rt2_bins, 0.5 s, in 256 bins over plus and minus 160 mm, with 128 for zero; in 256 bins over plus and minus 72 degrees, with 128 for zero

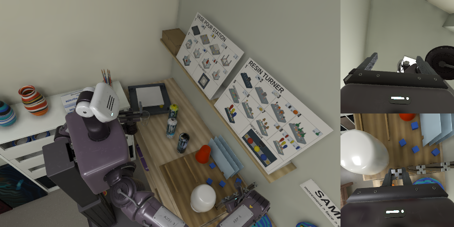R 503 -402 184, 5 42 -91, 99 -11 1, 24. L 230 184 429, 0 0 100, -95 32 0, 110. Base. Camera 47 -446 1174, 37 51 -78, 87 -48 9

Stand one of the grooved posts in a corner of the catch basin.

0 138 151 178 128 128 111 254 128 128 128 128 128 128 0 128 128 128
